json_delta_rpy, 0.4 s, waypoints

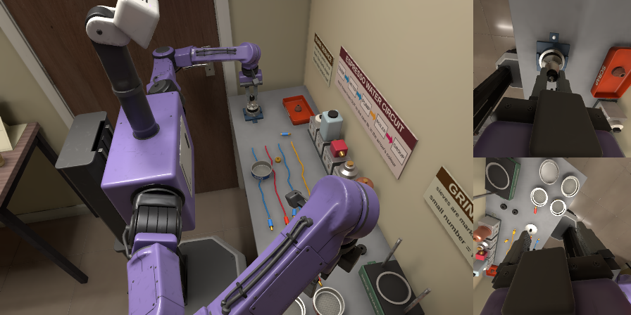R 397 -382 322, 0 0 -100, -77 -64 0, 94. L 380 489 100, 1 0 -100, 100 -7 1, 22. Base. Camera 259 -596 888, 1 68 -73, 99 -11 -9

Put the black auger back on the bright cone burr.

{"right": {"position": {"x": 1.4, "y": 1.3, "z": 0.4}, "rotation": {"roll": -0.1, "pitch": 0.1, "yaw": 0.0}}, "left": {"position": {"x": 0.7, "y": 0.3, "z": -1.1}, "rotation": {"roll": -0.3, "pitch": 0.1, "yaw": 0.0}, "grip": 0.17}}
